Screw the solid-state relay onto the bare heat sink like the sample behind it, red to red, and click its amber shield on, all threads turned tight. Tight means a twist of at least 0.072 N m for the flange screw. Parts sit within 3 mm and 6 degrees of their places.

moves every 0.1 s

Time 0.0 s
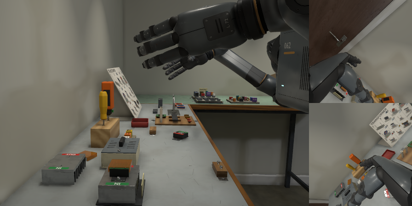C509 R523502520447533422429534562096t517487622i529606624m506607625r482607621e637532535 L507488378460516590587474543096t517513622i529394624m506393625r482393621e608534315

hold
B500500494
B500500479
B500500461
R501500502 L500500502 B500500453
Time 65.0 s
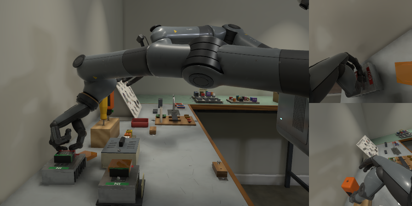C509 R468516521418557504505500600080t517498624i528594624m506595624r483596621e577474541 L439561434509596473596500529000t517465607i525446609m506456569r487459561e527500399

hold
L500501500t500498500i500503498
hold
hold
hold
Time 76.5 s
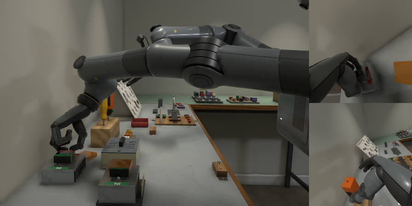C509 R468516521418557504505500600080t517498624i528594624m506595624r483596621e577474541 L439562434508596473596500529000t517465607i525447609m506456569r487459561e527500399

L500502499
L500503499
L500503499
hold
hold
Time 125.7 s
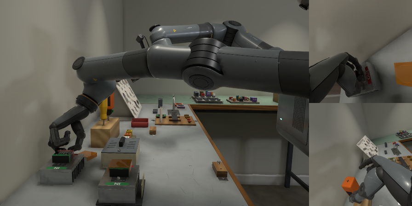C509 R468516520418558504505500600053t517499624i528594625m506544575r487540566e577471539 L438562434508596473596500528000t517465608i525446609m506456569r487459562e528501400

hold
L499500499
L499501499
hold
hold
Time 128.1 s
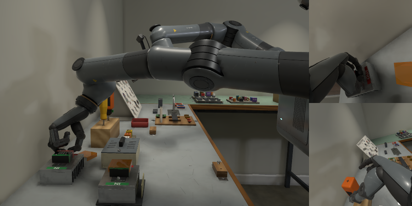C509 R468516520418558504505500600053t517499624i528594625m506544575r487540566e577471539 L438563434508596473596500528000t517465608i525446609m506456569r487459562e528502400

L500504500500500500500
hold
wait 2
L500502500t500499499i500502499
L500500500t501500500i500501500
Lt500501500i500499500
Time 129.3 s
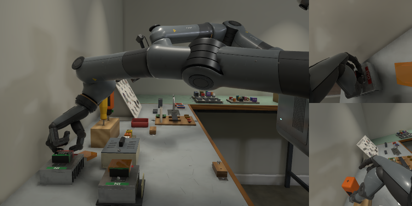C509 R468516520419558504505500600053t517499624i528594625m506544575r487540566e577471539 L438561434508596474596500528006t517470607i525439609m506456571r487459564e527501400

L511474502503496501500i500498500m500500504
L523464503505493502500r500500502
L536466503507490503500m500500502r500500501
L545474503508487503500
L550481503508486503500
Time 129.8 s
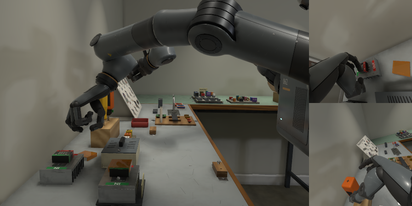C509 R468516520418558504505500600053t517499624i528594625m506544575r487540566e577471539 L455546437506599487590501544007t517470607i525438609m506456575r487460566e529482388

L552486502508487503500
L553491500507488503500
L554495498506488503500
L555499497506488504500e512479485
L555502497505489504500e512481489
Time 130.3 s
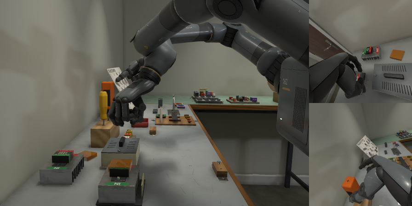C509 R468516520418558504505500600053t517499624i528594625m506544575r487540566e577471539 L483543437498600501578501563007t517470607i525438609m506456575r487460566e536468376

L554504497504489503500e510486492
L554507497504489503500e508489495
L553509496504489503500e507490499
L553511496504489503500
L553513496503489504500
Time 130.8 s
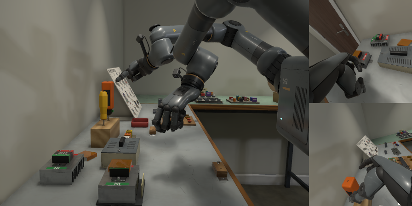C509 R468516520418558504505500600053t517499624i528594625m506544575r487540566e577471539 L512548436490599508564500577007t517470607i525438609m506456575r487460566e540461374

L553515496503488504500
L552516497503488504500
L551517497503488504500e503498526
L551519497502488505500
L547520498502488505500
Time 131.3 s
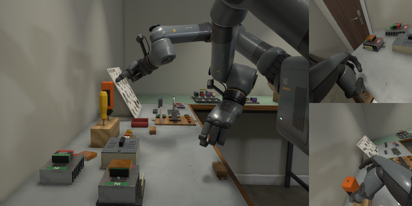C509 R468516520418558504505500600053t517499624i528594625m506544575r487540566e577471539 L540557435478597510545501589007t517470607i525438609m506456575r487460566e542460385

L530521499502492503500
L512521499
L502513499
hold
hold
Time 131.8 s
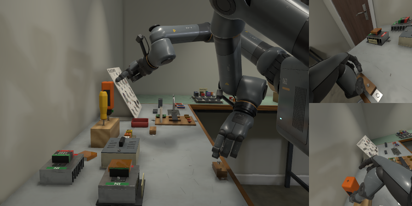C509 R468516520419558504505500600053t517499624i528594625m506544575r487540566e577471539 L545564435476597510541500591007t517470607i525438609m506456575r487460566e541463394

hold
hold
hold
L501506508500499500500
L502511515
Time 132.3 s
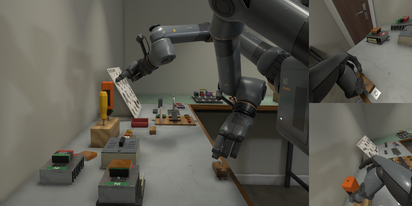C509 R468516520418558504505500600053t517499624i528594625m506544575r487540566e577471539 L545566437476597510540500592007t517470607i525438609m506456575r487460566e541464396

L502513514
L501512508
L501510503
L501508500
L500506500
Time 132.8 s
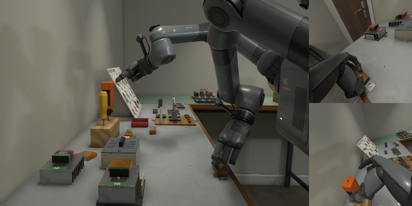C509 R468516520418558504505500600053t517499624i528594625m506544575r487540566e577471539 L546571440476597510540500592007t517470607i525438609m506456575r487460566e540469402

L500504500
Lt501500501
L499502499
hold
hold
L499500499
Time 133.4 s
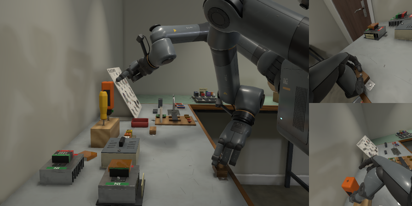C509 R468516520418558504505500600053t517499624i528594625m506544575r487540566e577471539 L546572440476597511540500592006t517469607i525438609m506456575r487460566e540469402

L499498499t500500502
L498498498
L499498498
hold
Lt500500499
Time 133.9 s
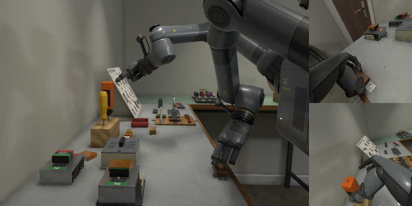C509 R468516520418558504505500600053t517499624i528594625m506544575r487540566e577471539 L546571440476597510540500592006t517470609i525438609m506456575r487460566e540469402

hold
hold
L500499500
L501498500
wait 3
Lt500495500i500505500
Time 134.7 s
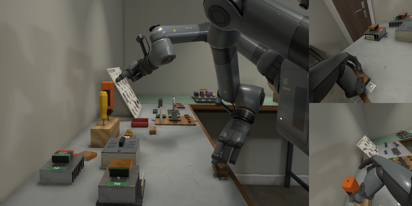C509 R468516520418558504505500600053t517499624i528594625m506544575r487540566e577471539 L546570440476597510540500592006t517469608i525438609m506456575r487460566e540468401

hold
Li500505500
Lt500497500i500505500
Li500505500
Lt500497500i500505500
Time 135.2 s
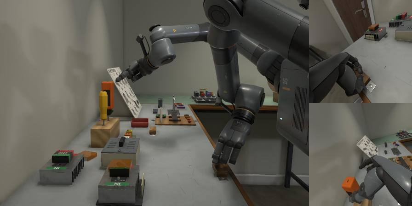C509 R468516520418558504505500600053t517499624i528594625m506544575r487540566e577471539 L546570440476597510540500592000t517464608i525445610m506456575r487460566e540468401

Lt500500499i500501499
Lt500499498i500501498m500500498r500500498
Li500501498m500500497r500500497
Lt501497499i500503499
Lm500500497r500500497
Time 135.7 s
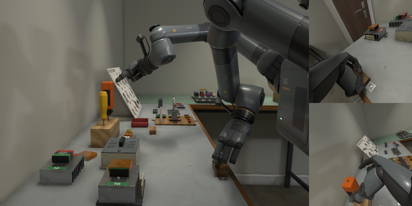C509 R468516520418558504505500600053t517499624i528594625m506544575r487540566e577471539 L546570440476597510540500592000t517464607i525446609m506456572r487460564e540468401

Lm500500497r500499498
hold
Lr500499499
L500498501
L500496501
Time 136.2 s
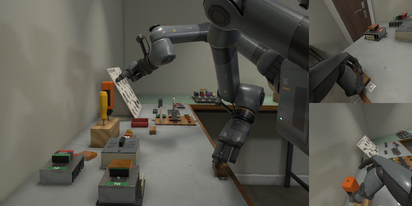C509 R468516520418558504505500600053t517499624i528594625m506544575r487540566e577471539 L546570440476597510540500592000t517464608i525447609m506456569r487459561e540468401

L500495500
L501494500
L501491500i500502499m500500499
L500491500i500502500
hold
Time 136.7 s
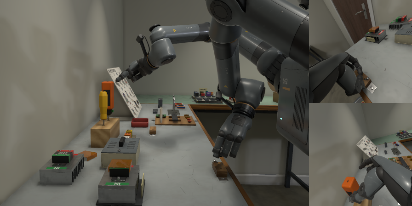C509 R468516520418558504505500600053t517499624i528594625m506544575r487540566e577471539 L546566440476597510540500592000t518462607i524449608m506456569r487459561e541466399

Lt500499500
Li500501499
Lt500498499i500501499
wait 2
Lt500498500
Lt500499500
Lt500502500i500497500m500500502r500501502
Lt500506501i501492501m500500505r500501504
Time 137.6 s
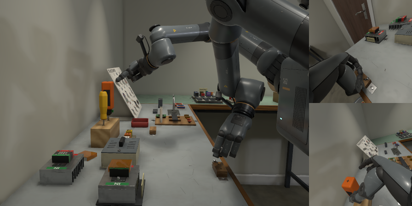C509 R468516520418558504505500600053t517499624i528594625m506544575r487540566e577471539 L546566440476597510540500592000t517462607i524449608m506456569r487459562e541466399

Lt500508501i501489501m500500506r500501505
hold
hold
Lt500501500
hold
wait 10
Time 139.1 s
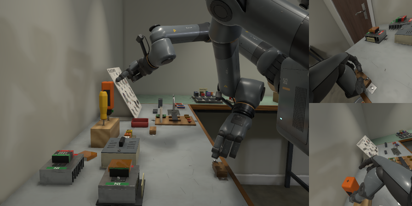C509 R468516520418558504505500600053t517499624i528594625m506544575r487540566e577471539 L546566440476597510540500592006t517469608i525438609m506456575r487460567e541466399

L500500501498498497500
L499500502496495493500
L498501502495493490500
L498501502494492489500
L498501502493492488500
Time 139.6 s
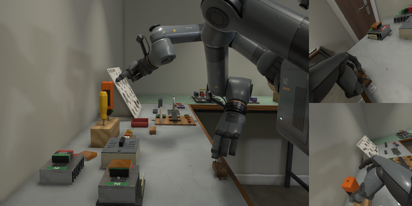C509 R468516520418558504505500600053t517499624i528594625m506544575r487540566e577471539 L546566440487599503532502595006t517469608i525438609m506456575r487460567e538470398

L498501503493492488500
L498501503493491488500
L498502503493491488500
L498502502493492488500
L498502502493492488500
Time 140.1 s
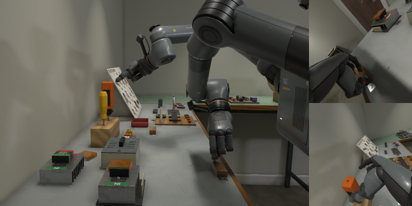C509 R468516520418558504505500600053t517499624i528594625m506544575r487540566e577471539 L545567441513598488516510598006t517469608i525438609m506456575r487460567e534478399

L498502502493492488500
L498502502494492489500e499509507
L498502502495493490500e503502510
L498501502495494492500e504500510
hold
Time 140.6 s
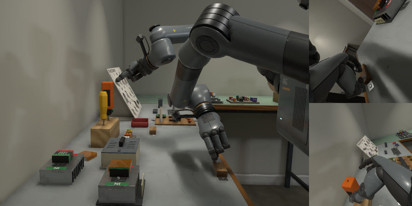C509 R468516520419558504505500600053t517499624i528594625m506544575r487540566e577471539 L545568442533592481506518598006t517469608i525438609m506456575r487460567e533483403

hold
L501500499500500500500
hold
L500500500
hold
hold
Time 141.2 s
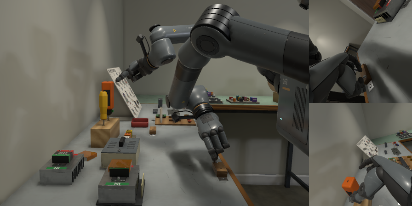C509 R468516520418558504505500600053t517499624i528594625m506544575r487540566e577471539 L545568442535591480505519598006t517469608i525438609m506456575r487460567e533483404

hold
L500502500
L500505500
L500505500
L500504500501500500500
L500503500
